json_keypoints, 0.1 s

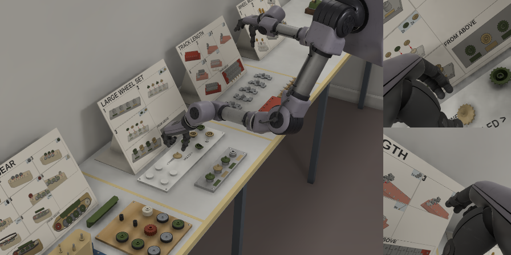R 760 -148 239, 34 -5 -94, 94 -6 34, 96, tips 15 -12 123, 26 105 124, 5 106 125, -16 106 122, -40 102 103. L 479 474 63, 4 2 -100, -94 -33 -4, 42, tips 15 -19 124, 23 -75 125, 5 -75 125, -11 -40 66, -27 -38 59. Base. Camera -899 1566 1274, 64 -54 -54, -64 -77 1
{"right": {"points": [719.3, -142.6, 351.8, 705.2, -144.8, 219.3, 814.1, -152.1, 258.5], "thumb": [15.0, -12.0, 123.1], "index": [25.9, 105.4, 124.4], "middle": [5.0, 106.3, 125.3], "ring": [-16.1, 106.2, 121.7], "little": [-39.7, 102.0, 103.2]}, "left": {"points": [475.1, 472.7, 182.9, 450.2, 464.4, 61.8, 508.5, 484.6, 64.1], "thumb": [14.9, -18.5, 124.3], "index": [23.1, -75.5, 125.4], "middle": [5.0, -75.1, 125.2], "ring": [-11.3, -40.2, 66.2], "little": [-27.1, -37.8, 59.2]}, "base": [0.0, 0.0, 0.000]}

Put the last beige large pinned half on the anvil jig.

{"right": {"points": [719.4, -142.6, 351.9, 705.3, -144.8, 219.4, 814.2, -152.1, 258.6]}, "left": {"points": [475.2, 472.7, 182.1, 452.6, 465.3, 61.1, 506.5, 484.0, 63.4], "thumb": [14.9, -22.5, 124.3], "index": [23.1, -72.5, 125.4], "middle": [5.0, -72.1, 125.2], "ring": [-11.4, -40.2, 66.3], "little": [-27.3, -37.3, 58.7]}, "base": [0.1, 0.1, 0.000]}
